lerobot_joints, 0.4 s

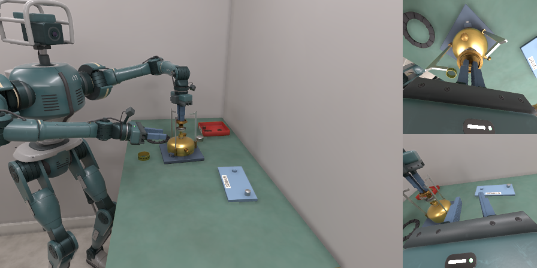R joints 89 25 -103 98 -3 -19 -85, 561 98 203, 58 79 -21, 81 -59 0, 40. L joints 113 57 -108 91 -77 91 104, 487 332 188, 0 0 -100, 95 -31 0, 8. Torso joints 405. Base. Camera 1155 -614 590, -47 80 -38, 86 52 4
{"right_j1.pos": 89.4, "right_j2.pos": 24.9, "right_j3.pos": -102.7, "right_j4.pos": 98.3, "right_j5.pos": -2.8, "right_j6.pos": -19.5, "right_j7.pos": -85.3, "right_grip.pos": 36, "left_j1.pos": 112.9, "left_j2.pos": 56.7, "left_j3.pos": -108.2, "left_j4.pos": 91.0, "left_j5.pos": -77.3, "left_j6.pos": 91.0, "left_j7.pos": 104.1, "left_grip.pos": 7, "t1.pos": 404.6, "forward.pos": 0.0, "left.pos": 0.0, "turn_left.pos": 0.0}

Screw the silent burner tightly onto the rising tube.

{"right_j1.pos": 89.2, "right_j2.pos": 24.9, "right_j3.pos": -102.6, "right_j4.pos": 98.1, "right_j5.pos": -3.1, "right_j6.pos": -19.4, "right_j7.pos": -85.3, "right_grip.pos": 36, "left_j1.pos": 110.9, "left_j2.pos": 56.8, "left_j3.pos": -105.6, "left_j4.pos": 90.7, "left_j5.pos": -78.5, "left_j6.pos": 92.1, "left_j7.pos": 48.2, "left_grip.pos": 0, "t1.pos": 405.8, "forward.pos": 0.0, "left.pos": 0.0, "turn_left.pos": 0.0}
